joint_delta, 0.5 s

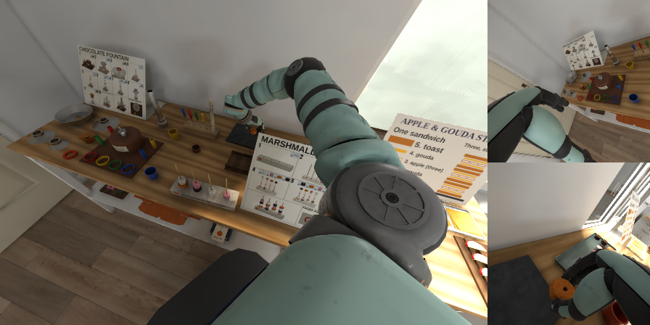R joints 93 58 -125 69 -117 88 -43, 533 -492 100, 23 -15 -96, -59 -81 -1, 27, tips 12 18 104, 18 59 105, 3 58 105. L joints 136 74 -81 112 136 -107 103, 414 145 519, 0 0 -100, -100 0 0, 81, tips 13 10 103, 18 -89 104, 3 -90 105. Torso joints 264. Base. Head -39 47. Camera 109 -51 606, 46 -43 -78, -62 -78 7

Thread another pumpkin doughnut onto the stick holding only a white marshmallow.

R622484474738416502570485t501510498i500494498m500497499 L495500500503495505500500 T502 B500500500
